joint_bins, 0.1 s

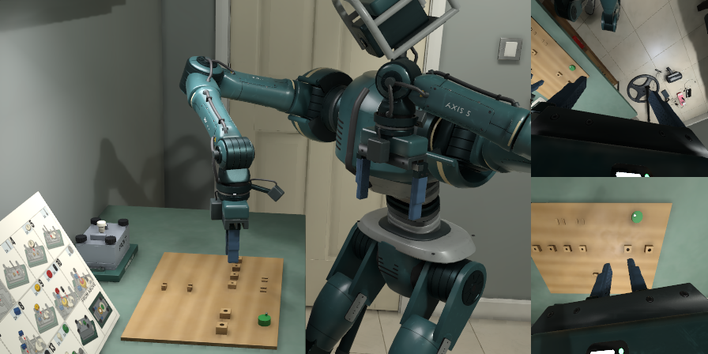R joints 105 18 -114 99 101 -70 103, 431 -40 140, 1 -1 -100, 45 89 -1, 28. L joints 110 66 -79 130 115 -106 68, 308 249 314, 0 0 -100, 0 100 0, 110. Torso joints 363. Base. Camera 1094 943 671, -58 -76 -30, -80 59 3

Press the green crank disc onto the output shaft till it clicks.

125 118 128 124 127 130 132 65 128 128 128 128 128 128 128 255 128 128 128 128
